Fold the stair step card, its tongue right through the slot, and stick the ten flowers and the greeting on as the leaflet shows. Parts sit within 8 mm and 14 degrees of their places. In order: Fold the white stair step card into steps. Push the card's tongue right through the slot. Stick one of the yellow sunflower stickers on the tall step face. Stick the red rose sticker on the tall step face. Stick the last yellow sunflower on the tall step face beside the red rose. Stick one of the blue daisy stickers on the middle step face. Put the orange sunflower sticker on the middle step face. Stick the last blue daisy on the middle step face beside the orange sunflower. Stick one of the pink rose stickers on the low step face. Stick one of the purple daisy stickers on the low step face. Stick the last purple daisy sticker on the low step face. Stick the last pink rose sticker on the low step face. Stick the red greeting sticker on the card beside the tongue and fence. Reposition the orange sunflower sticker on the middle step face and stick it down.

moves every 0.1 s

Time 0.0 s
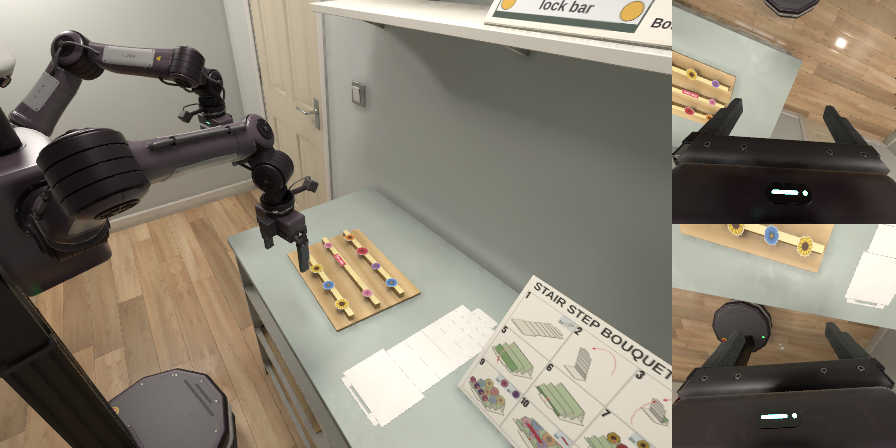C536 R466636408500600500573500432110e425548347 L412618499500600500427500568110e336543498

R498499500 L498499500
R498496500 L498496500
R498489500e501490503 L498490500e503492498
R498483499e502482502 L498483499e503484500
R498481499e503480502 L498481499e503482500
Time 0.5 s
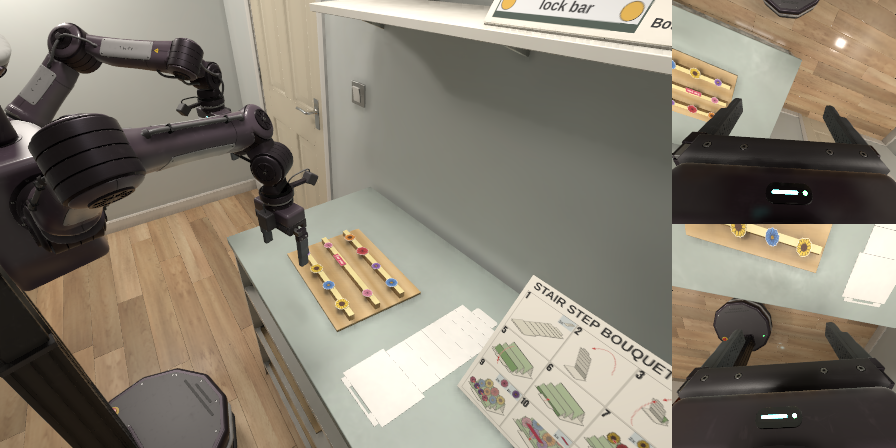C536 R466631407500600500573500432110e425544347 L412612499500600500427500568110e336539497

R498486500e503486503 L497486500e503487499
R499493500
R499498500
hold
hold
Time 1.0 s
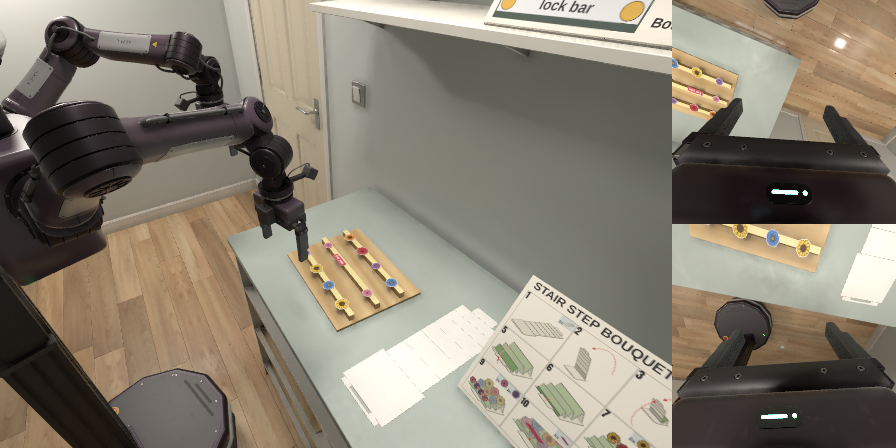C536 R466629408499600500573500432110e425541347 L412610500500600500427499568110e336536498

hold
hold
B502496498
B505488494
B508479489
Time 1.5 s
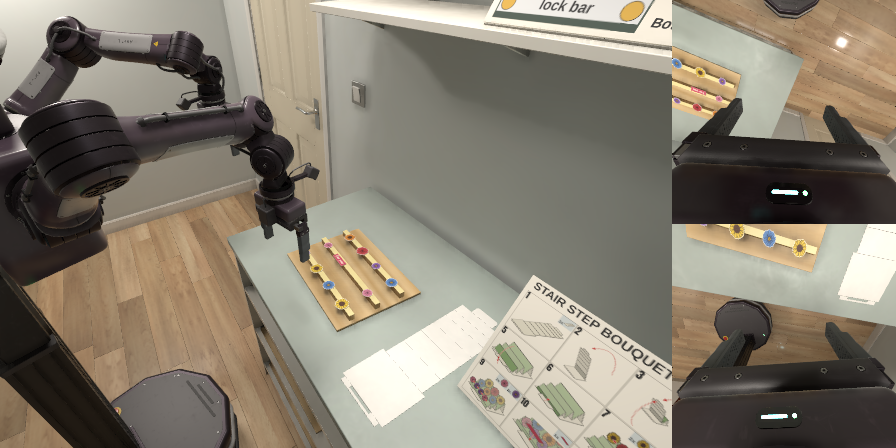C536 R468628405500600499572500431110e427541345 L415610498500600500428500569110e339536497

B511471484
B514464481
B517458478
B518454475
B519450473
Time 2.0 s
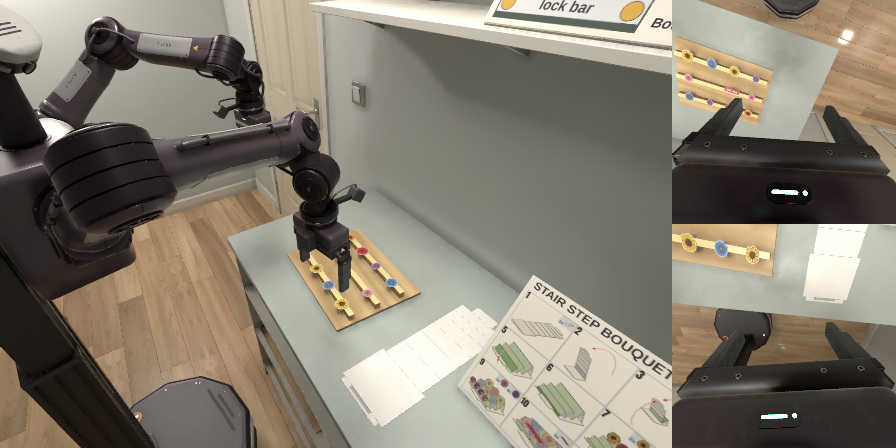C536 R491629383499600500566500425110e442541329 L446610480500600500434499575110e366536486

B520447472
B520446471
B520447471
B520449473
B519453475
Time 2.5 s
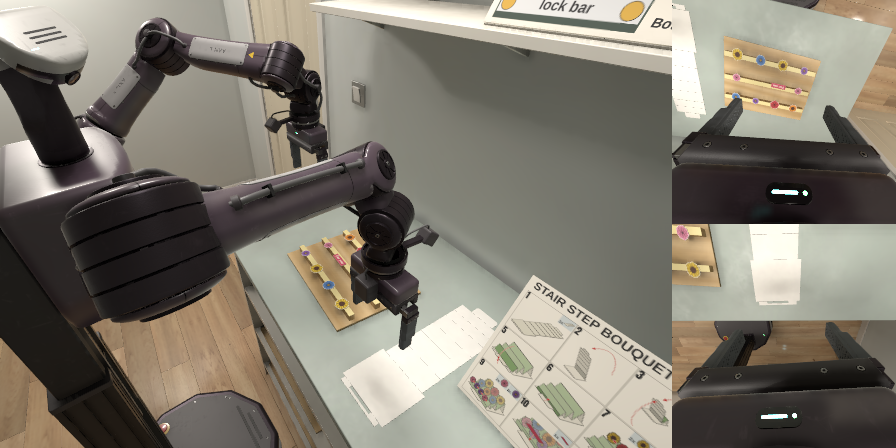C536 R516629352499600500558500418110e461541303 L482610453499600501443499582110e403535469

B517457477
B514463480
B512469483
B509477487
B506485492
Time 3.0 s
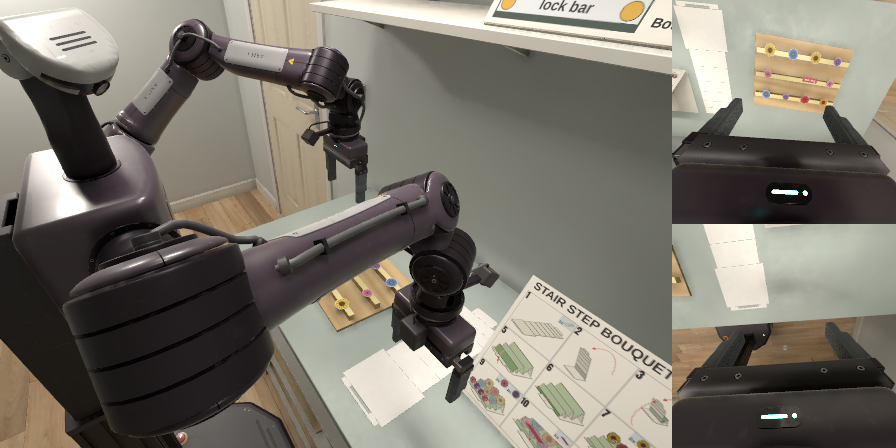C536 R529629332499600500552500415110e472540285 L502610435500600501448499585110e426535455

B503493497
hold
hold
hold
hold
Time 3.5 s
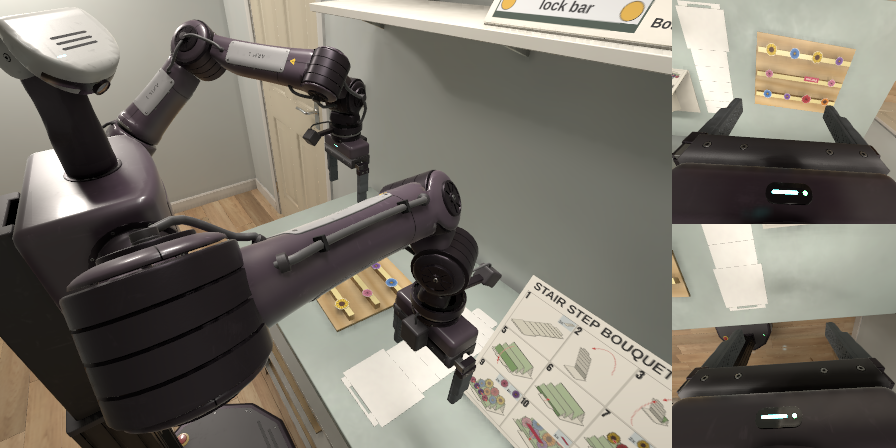C536 R529628332500600500552500415110e473540284 L502610435500600500448500586110e428535454

hold
hold
hold
hold
hold
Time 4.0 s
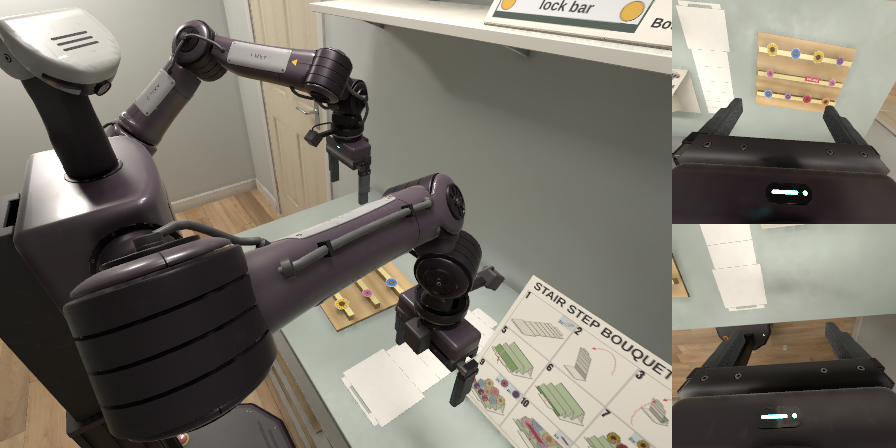C536 R529628332499600500552500414110e473541284 L502610435500600500448499586110e428536453

R498500498506496494468e488511482 L497500502496501497460
R498503495512492488500e471518467 L497500502493502493460e487502526
R496503496514490486500e461513469 L496499502492503492460
R495501497514489485500e457503479 L495498502492503492500
R496501498515489484500e454503482 L497500504491502493500
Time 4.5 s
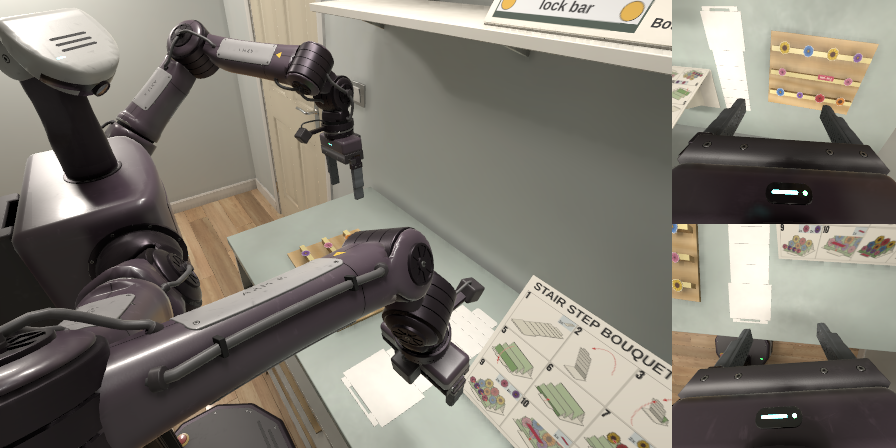C536 R528630330520595524566505425080e457545271 L501610435512599487453517587094e421537466

R497502499516488482500e454509484 L498500505490503491460
R498503500516486480500 L497499505489504489460
R498502502515484479500 L496498505489504489461
R498501504513484478500 L495497504489504489500
R500502507511484477500 L495497505489504488500
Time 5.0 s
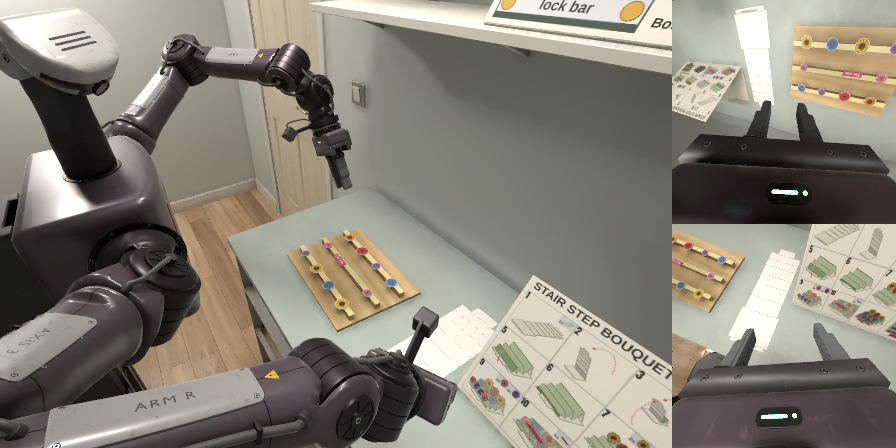C536 R528631331541571557585494448078e434552264 L500609438529590466465543584034e408546484

R502502511510483477500 L495497506489505488500
R504502515507482476500 L495496506489505488500
R506504519503483475500e519511495 L494496507490505488500
R508505524500484474500e527511496 L493495507491505488500
R510505529497484474500 L492495507491505488500
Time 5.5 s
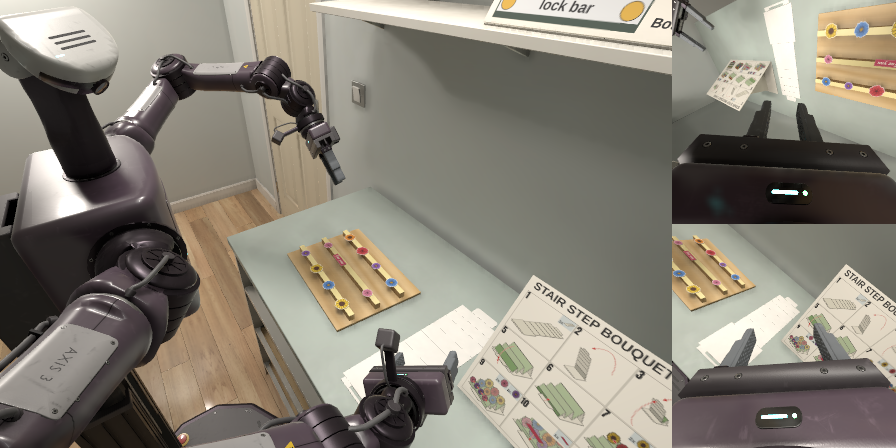C536 R532634341545545577586455476078e440559261 L497607441544573448485563576034e393558497

R513506534492484475500 L491494508490505487500
R516508537489486476500 L491493508490505487500
R519510540486487477500 L490493509491505487500e474517507
R521511542483488478500 L489493510492505486500
R522512542480488480500 L488491510493505486500
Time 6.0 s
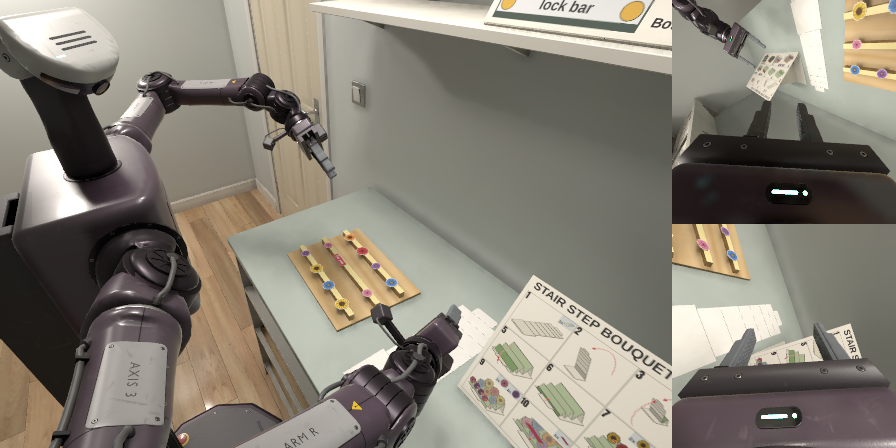C536 R543640363543546578560421513078e461570262 L493604446554550433510576565034e378569502

R523514541478489481500 L487491511493504486500
R524514541478489482500 L485490512493503485500
R525515540477489484500 L484490513493503485500
R526516538476489485500 L482489515495503485500
R526518536475488485500 L481488517496502485500
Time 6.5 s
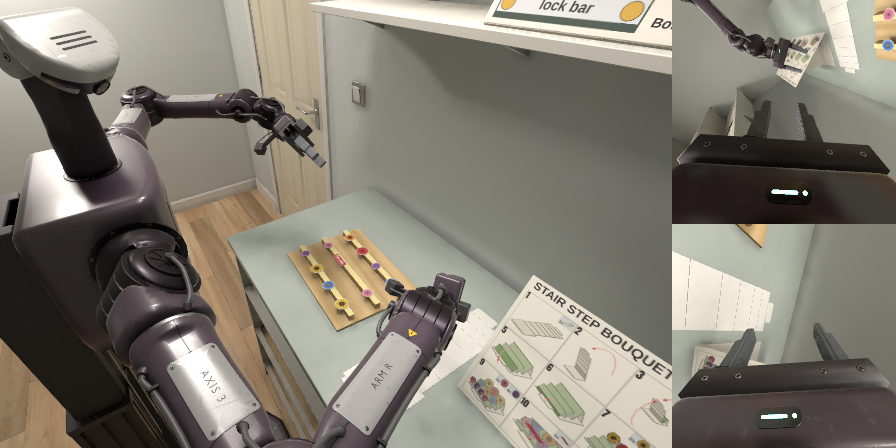C536 R558649386544563564525423558078e484592275 L485598454561526425536576555034e363578502

R526519534476487486500e540529549 L480488517497501484500
R526521532476487487500e536520552 L478488518498501484500
R527522529476486487500e532512554 L476488519501501484500
R527524527476485488500e527508555 L476490520503500485500
R528526524477484488500 L476490520504499485500
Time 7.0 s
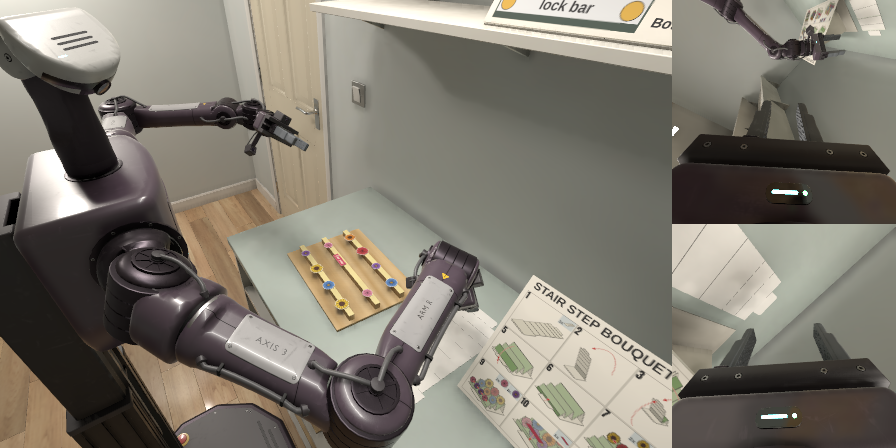C536 R573662403546577545488455589078e503602303 L473592464565508425557561556034e348583497

R529528520478482488500 L476490519505499485500
R530532515479481488500 L479493516506500487500
R530534511481482488500 L482495513506501489500
R528534507484483488500 L484496513506501489500
R524529503488485489500 L485497511506501490500
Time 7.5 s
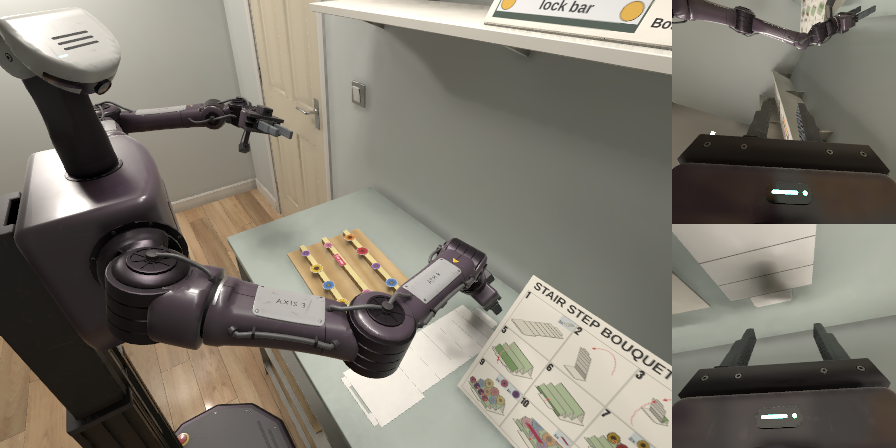C536 R589680411550580533451495587078e508604329 L462589474566501425569539561034e338585492

R514516499493491493500 L491497505
L497498500501500498500
hold
hold
hold
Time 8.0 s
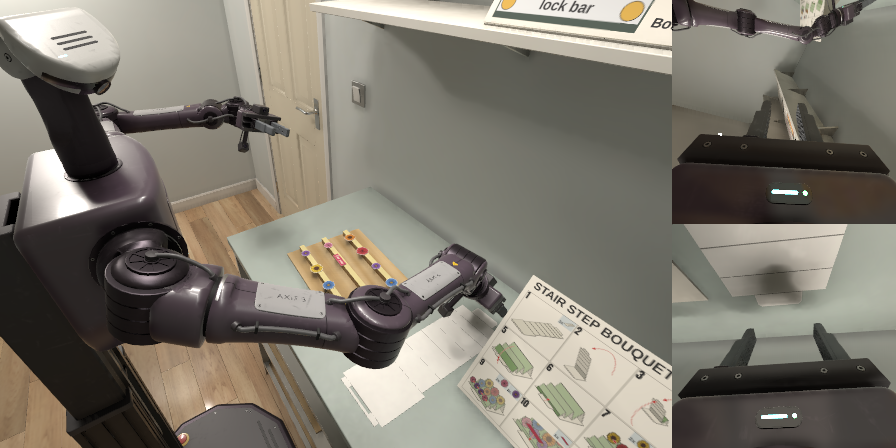C536 R591683411552579532447500585078e508605334 L461589475566500425570536562034e337586491

hold
R499499498 L499499498
R498499497 L499498497
hold
hold
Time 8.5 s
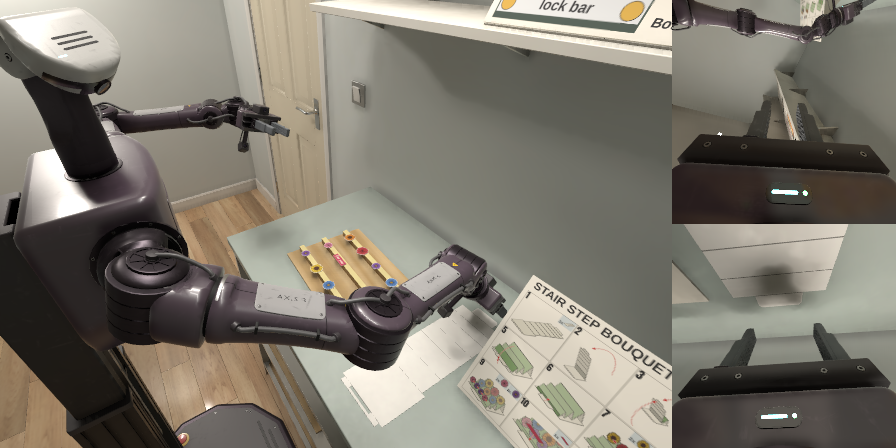C536 R591683411552579532447500585078e508605333 L461589474566500425570536562034e337586491

hold
R499513497
R498525495
R498523495
R498514497
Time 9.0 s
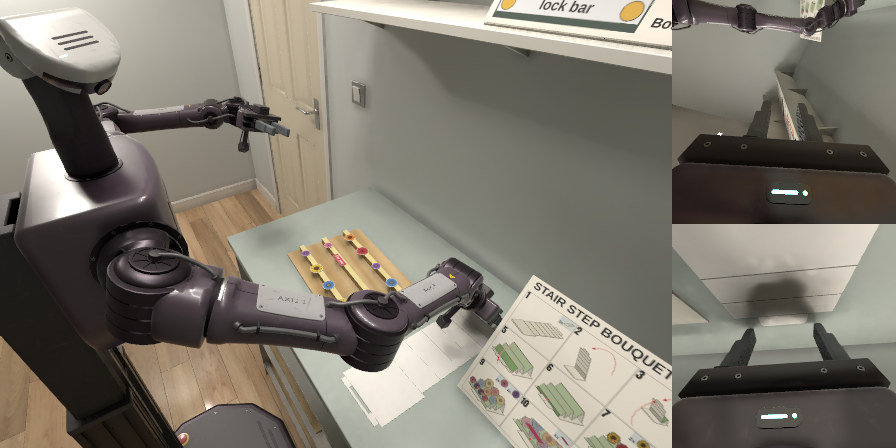C536 R591692409552579532447500585078e507608335 L461589474566500425570536562034e337586491

R499510498
R499509499
R499504499
hold
hold
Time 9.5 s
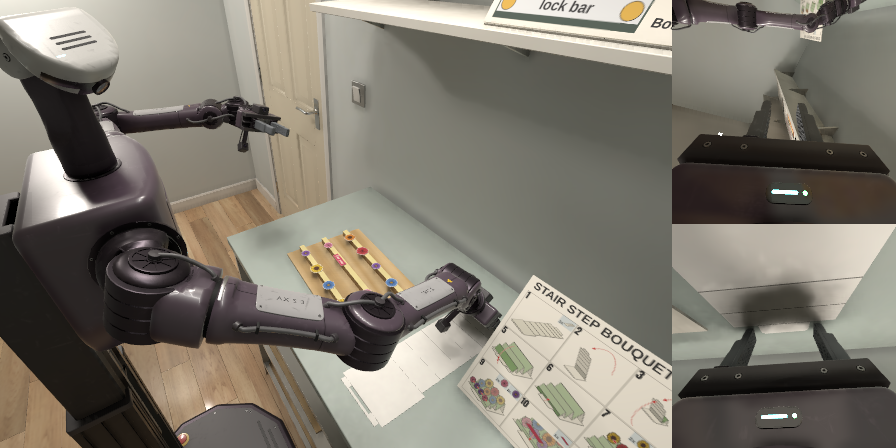C536 R591694409552579533447500585078e506610336 L461589474566500425570536562034e337586492

hold
R493502496498500503500
R487501492496500506500
R480501487494500509500
R475502483493500512500
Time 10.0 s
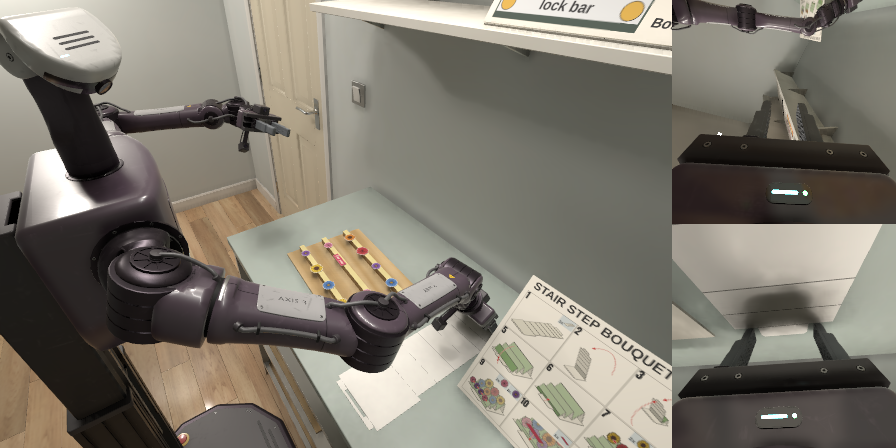C536 R585694406545585528447500585078e507608334 L461589474566500425570536562034e337586491

R473502482492500513500
R472502482492500513500
R472503481491500514500
R472503482491500514500
R471503482491500514500
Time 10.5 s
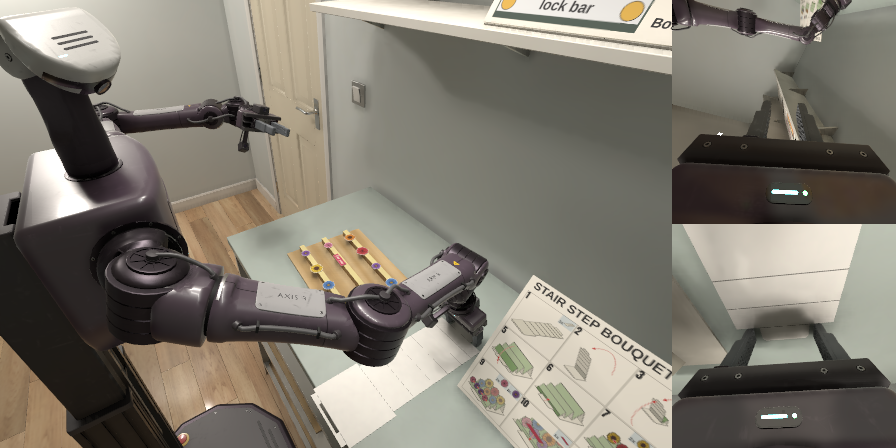C536 R571695397523596514447500585078e508605335 L461589474566500425570536562034e337586491

R471503482492500514500
R472503482492499513500
R474502482492500512500
R478502485494500511500
R483502489495500508500
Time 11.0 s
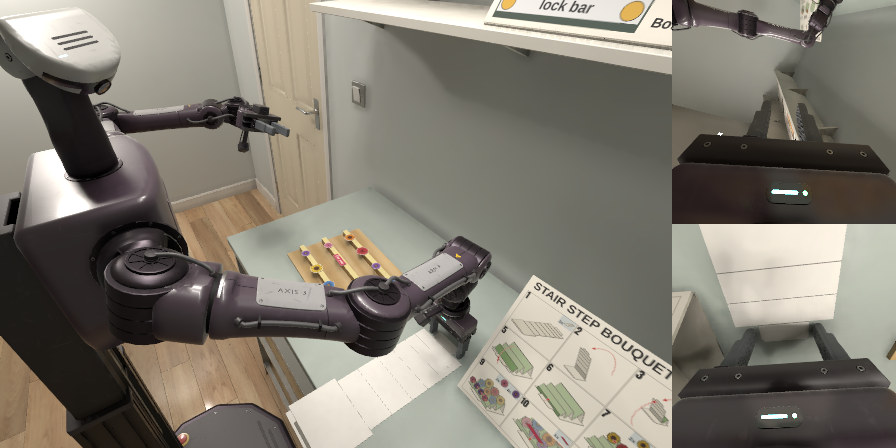C536 R559695390503600503447499585078e508604337 L461589474566500425570536562034e337586491

hold
R495501497499500502500
R497501498499499501485
hold
R499501498500500500500
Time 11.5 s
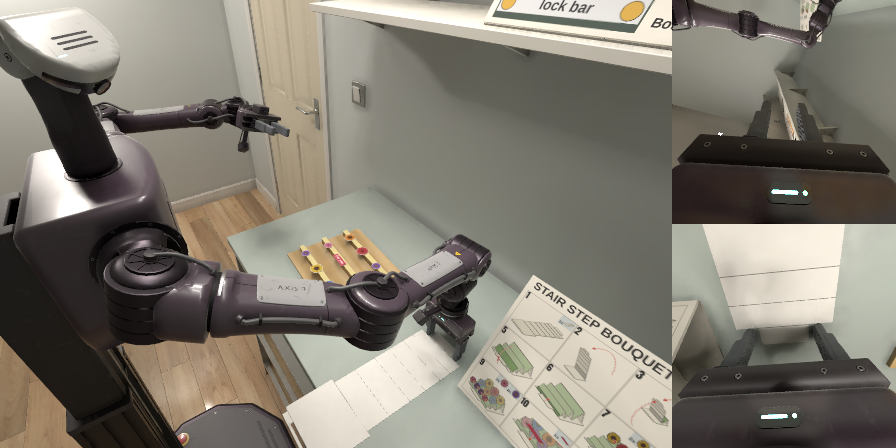C536 R558696389500600500447500585078e508604340 L461589474566500425570536562034e337586491

hold
hold
hold
hold
hold
R499481499501500498500
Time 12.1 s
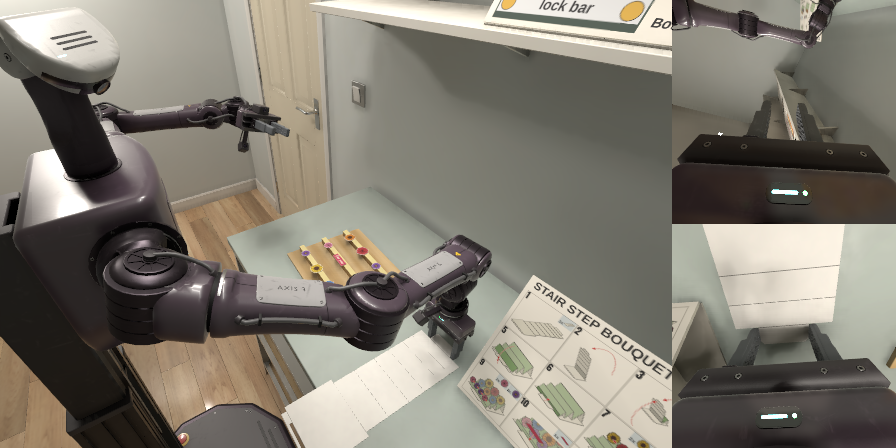C536 R557695389500600500447500585065e508604340 L461589474566500425570536562034e337586492

R498461498502500497500
R499448498503500496500e506471476
R497445497503500495500e506464478 L500499495500500500494
R497445498503500496500e502462481 L512499485499501501500
R497446498502500496500e500462486 L526500472498502503500
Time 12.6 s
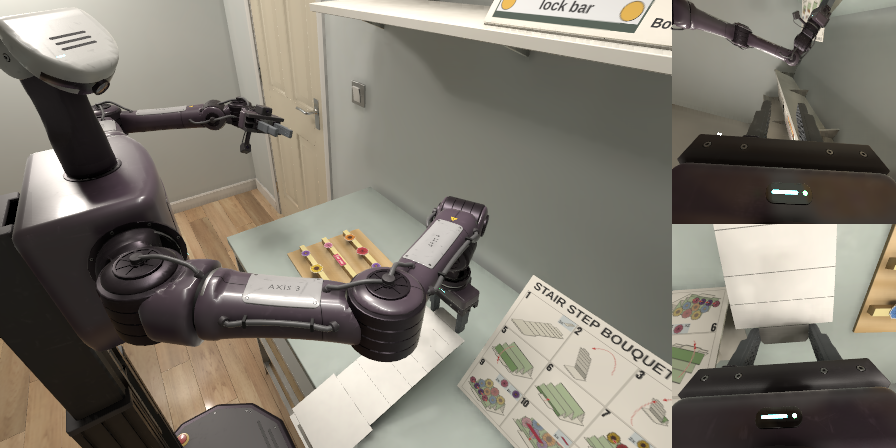C536 R556666388508600505447500585065e510588325 L465588470565500424571537560034e339585493

R498446498502500496500e498461488 L537501462498502504500
R498447497503500496500e496460490 L541501457498502503500
R497446496503500496500e493461489 L542500454497503503500
R496445497504500494500e490461488 L541499453497503504500e553490514
R496445497505500493500e487462486 L541499454497502504500e556491510
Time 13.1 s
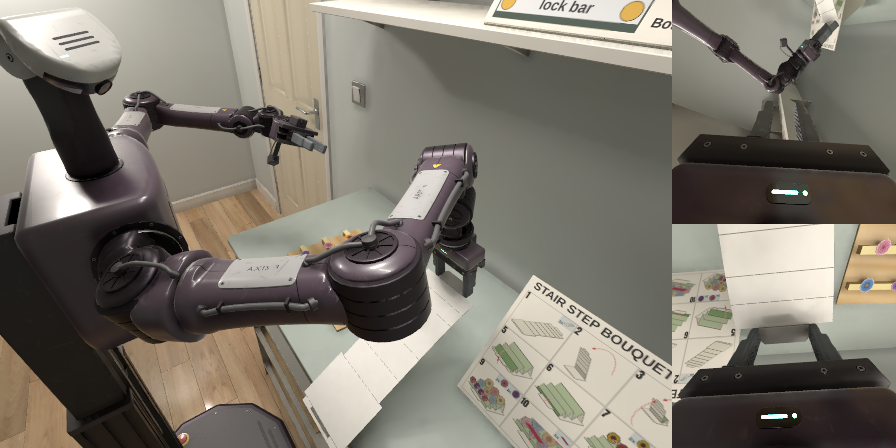C536 R555637387518598512447500585065e507566316 L488589447560500420571545554028e362581502

R496445497505500492500e485464486 L541499455497502504500e558494505
R496445497505500491500e483468485 L542500455497502504500e560497501
R496445497506500490500e481472483 L542501456498502503500e560498496
R496445498507500488500e481479481 L542500456498502503500e560500491
R496444498508500487500e484487481 L542499455497502504500e560502485
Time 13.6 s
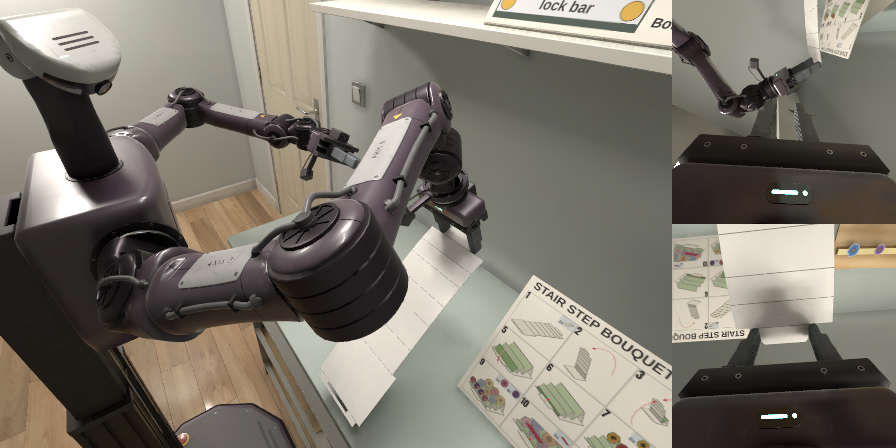C536 R554606386538590523447500585065e496550305 L512589422556501417570553548028e394579501

R496445497508500487500e486492482 L541500455497502504500e558504480
R496445497508500487500 L540499456497502503500e555505476
R496449498507500488500 L535500461498502503500e546506475
R496456499506500490500 L528499465499501502500e538505476
R496473500504500494500 L522500469499500501500e533502477
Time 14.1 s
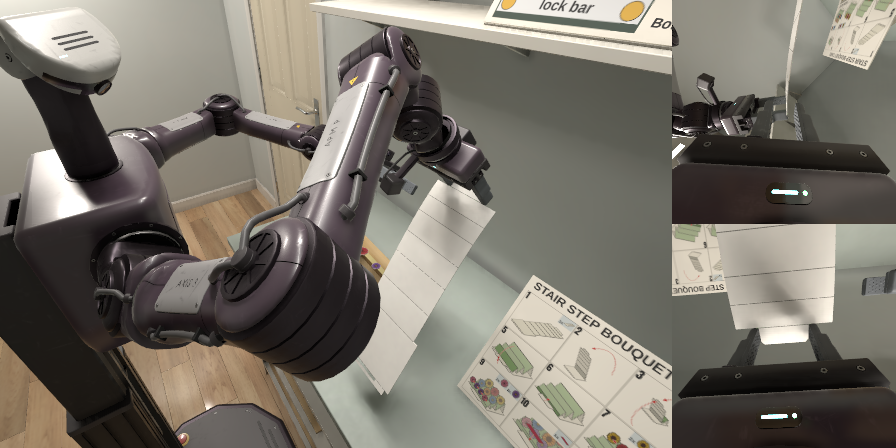C536 R552580384555576535447500585065e489547295 L532590400552500415569558543028e420581489

L519499471
L517499472
R499500501 L515500474500499500472
L508499485
L501499496
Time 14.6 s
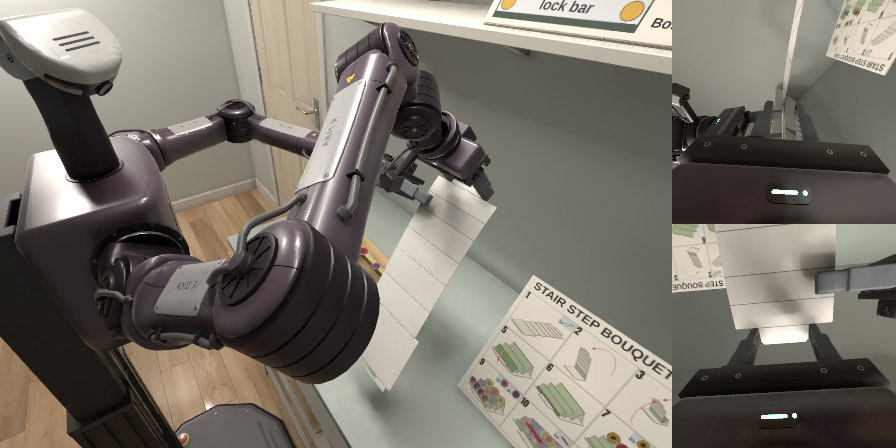C536 R553579384556575535447499585065e488547294 L540590388553500415569559543028e432582479

hold
hold
L498499501
hold
hold
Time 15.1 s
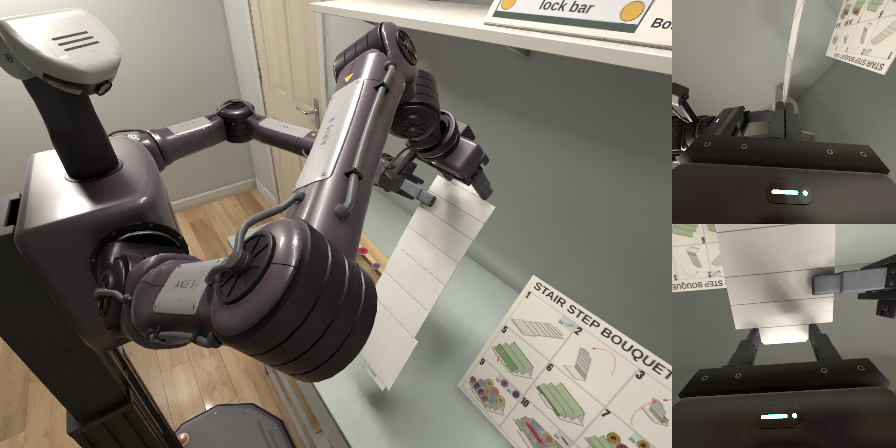C536 R552579385556575535447500585065e488547294 L540590388553500415569559543001e432582479

hold
hold
hold
hold
hold
R497498502 L497499502
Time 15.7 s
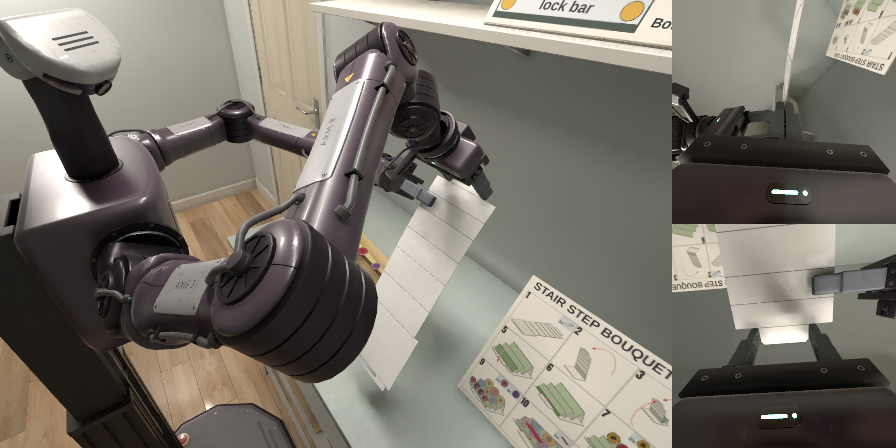C536 R552579385556575535447500585065e489547294 L540590388553500415569559543001e432582479

hold
hold
hold
hold
R498499500500500500506
hold
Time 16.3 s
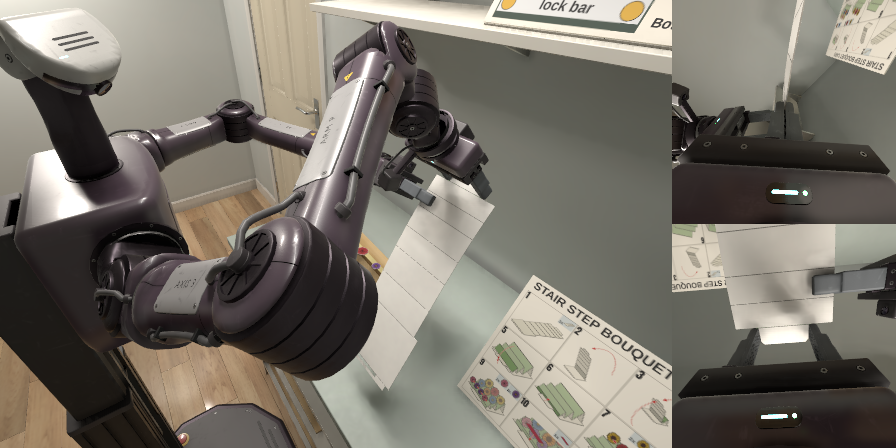C536 R552579385556575535447500585065e489547295 L540589388553500415569559543001e431582480

hold
hold
hold
hold
R499499501501500497500
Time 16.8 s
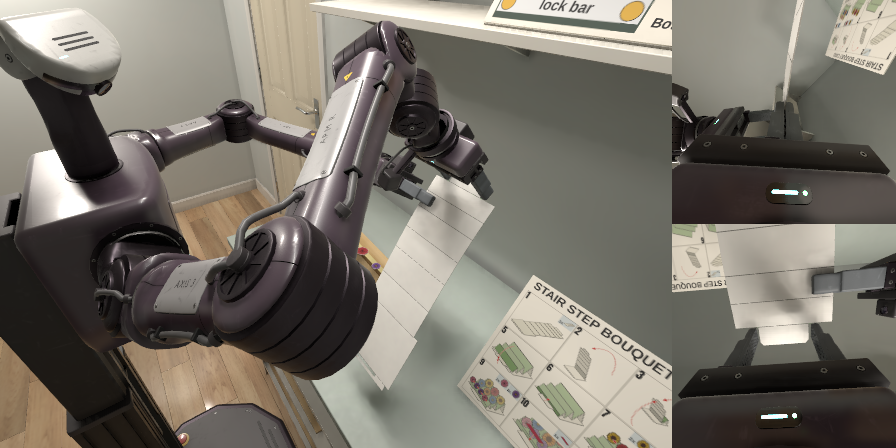C536 R552579385556575535447500585071e489547295 L540590388553500415569559543001e431582480

R501499502507500488500
R501499502510500483500
R499499500507500489500
R498499500503500497460
R498499502500500500460
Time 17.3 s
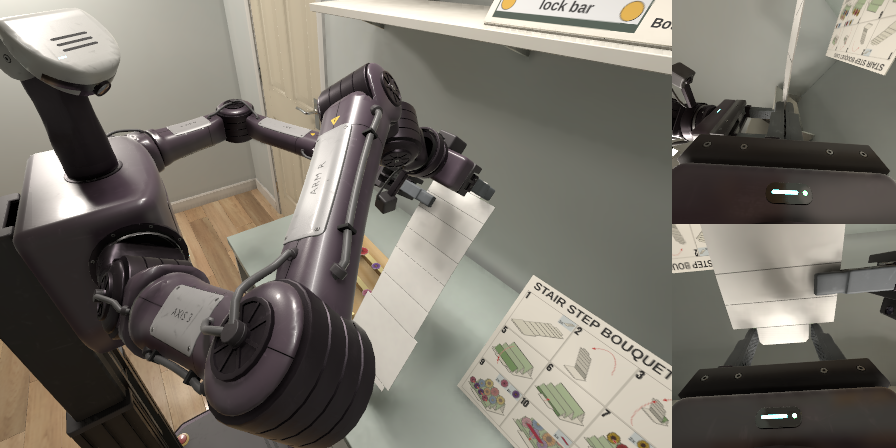C536 R553579385568560542447499585071e488554287 L539589388553500415569559543001e431582480

R498499502499500500460 L498499503
hold
R498499500500500500460
R498499499500500500490
R496499501500500499490 L496499501
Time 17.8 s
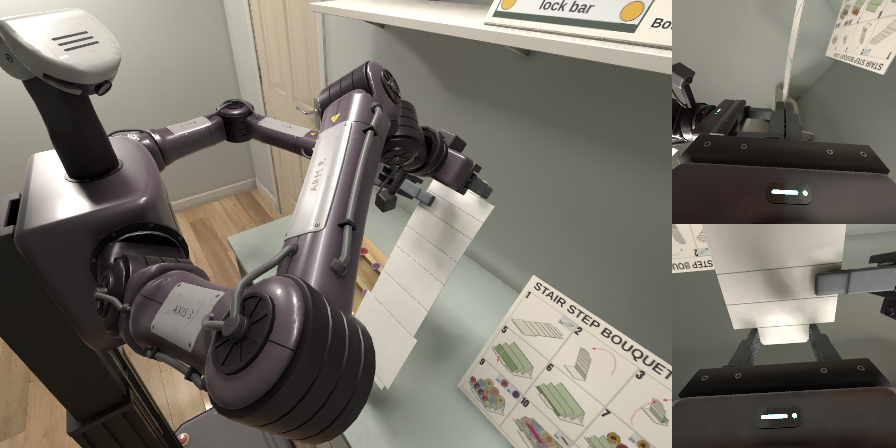C536 R553579386568561542447500585064e488554288 L539589388553500415569559543001e431582480

R491499508501500499490 L491499508500500499500
R484498516501499499500 L485499517501499497500
R477497524501498499500 L480500525502499496500e482494516
R472497529501498499500e503483517 L476500530503498494500e476494519
R468497534501498498500e503479522 L472500535504498493500e470497523
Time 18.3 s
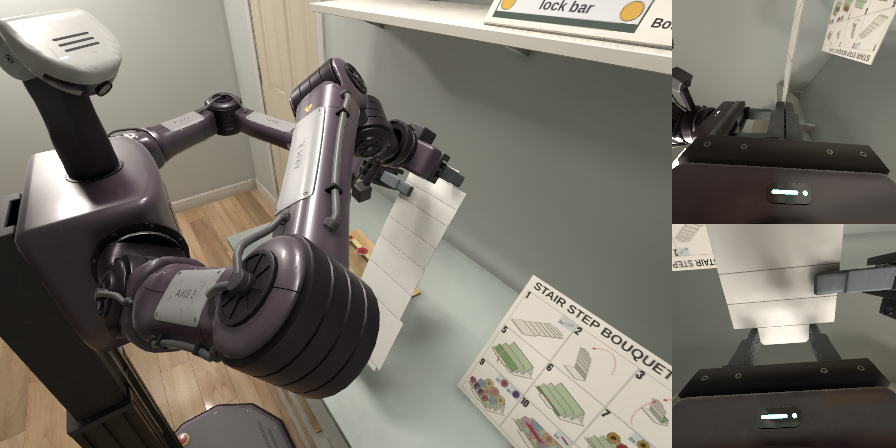C536 R542578397568558544445500584064e489549293 L530590400555500417571552547001e422580488

R465497537502497498500e503478526 L469500538505498492500e465497523
R463498538502497498500e502478531 L468502540506498492500e462497521
R463497538502497498500e500477535 L468500541506498492500e460497519
R462498539501497498500e499478538 L468501542506497493500e459498516
R463498539501497498500e497479541 L469500542506497493500e458499513
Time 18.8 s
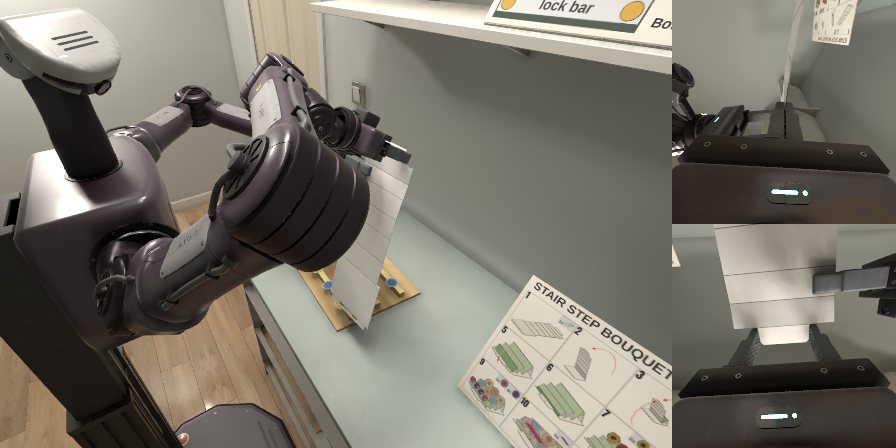C536 R523578418569553550441500581064e488536310 L513590423559500420575535556001e399578499

R462498539501497498500e494479542 L469500542506498492500e458500510
R462498538501497498500e491481543 L469499542506498492500e458499507
R462498538502497498500e489484543 L468499542506497493500e458500504
R463498537502496498500e488487543 L469498541506497493500e458502502
R464498536501497498500e486489543 L470498540506497493500e461503499
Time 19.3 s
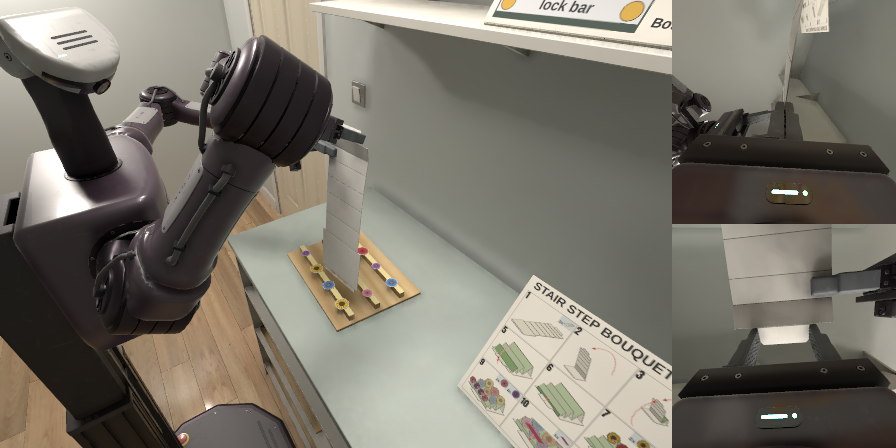C536 R503577440568548555438500578064e482526334 L495590446563499422577517562001e374578503

R466498534501497499500e484493540 L472497538506497494500
R469499530501497499500e484496534 L475498534506498495500
R474499525501497499500e484496529 L479497528505498495500
R480499519501498499500e481493521 L484498521504498496500
R486499512501498499500e481493513 L489497514503499497500
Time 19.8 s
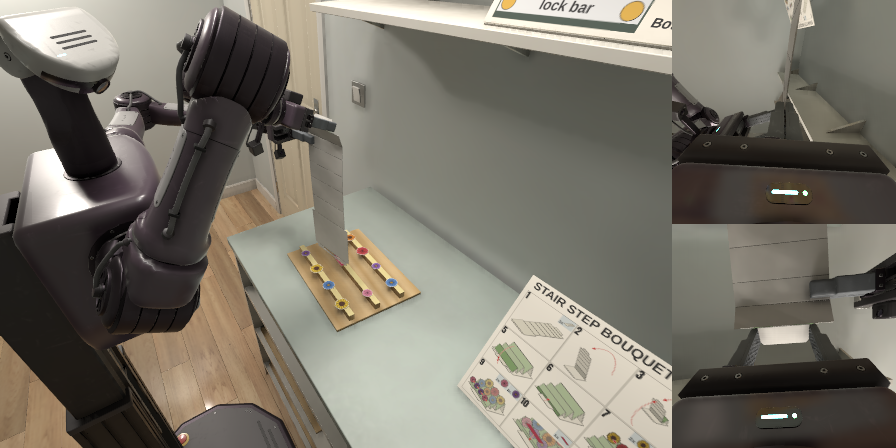C536 R489576456568545558435500576064e472521351 L482589463566499424575504565001e357580500

R492499504 L495498506
hold
hold
hold
L501499499500499501511
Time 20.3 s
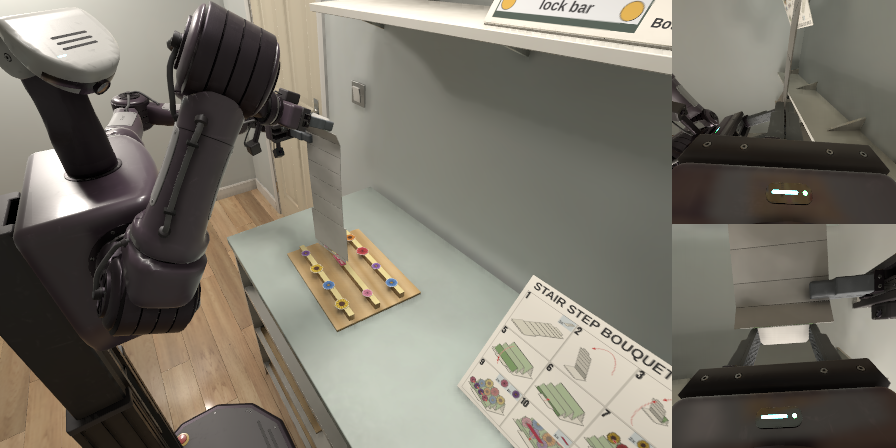C536 R488576456568545559435500576064e469520352 L482589464566500425575503566001e355581500

R498499499
L500498499500500500500
hold
hold
hold
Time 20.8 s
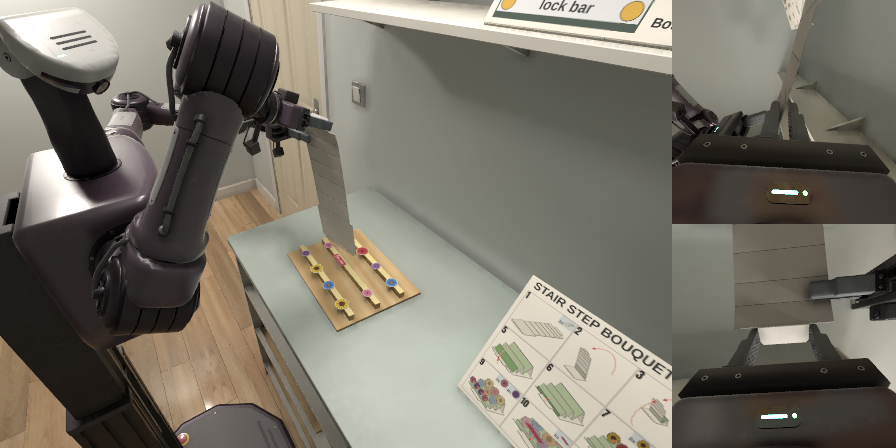C536 R487576457567545559434500575064e469520352 L482589464566500425575504566012e355581500

L500503498
L499512498
L499521498
L499523498
L499520498
